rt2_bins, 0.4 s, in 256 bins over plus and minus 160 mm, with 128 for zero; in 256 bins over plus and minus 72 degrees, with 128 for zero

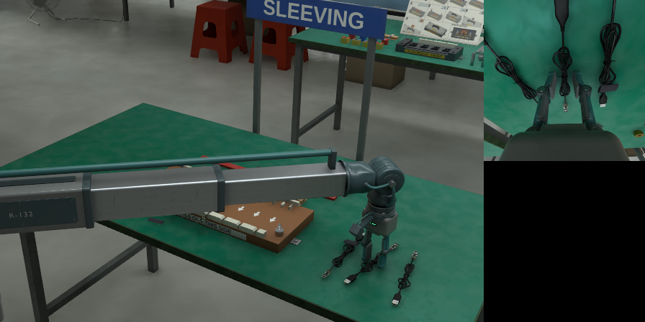R 994 -218 18, 0 0 -100, -38 92 0, 30. Base. Camera 186 -1218 903, 37 81 -45, 91 -41 1

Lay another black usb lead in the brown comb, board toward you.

0 128 128 128 128 128 127 255 128 128 128
